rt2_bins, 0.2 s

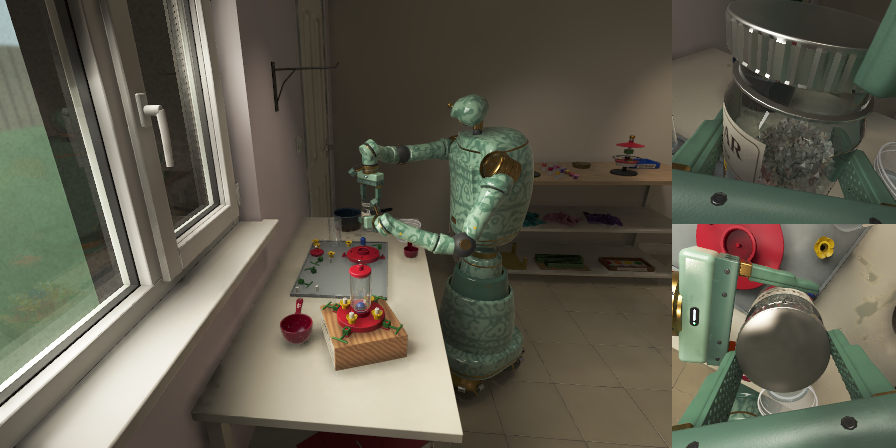R 545 73 1026, -1 0 -100, 61 -80 -1, 72. L 547 60 939, 17 -96 -22, -98 -17 -1, 78. Base. Camera 754 1588 1525, -4 -93 -37, -100 5 -4

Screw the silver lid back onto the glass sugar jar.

0 126 127 137 128 128 128 110 128 128 128 128 128 128 98 128 128 128
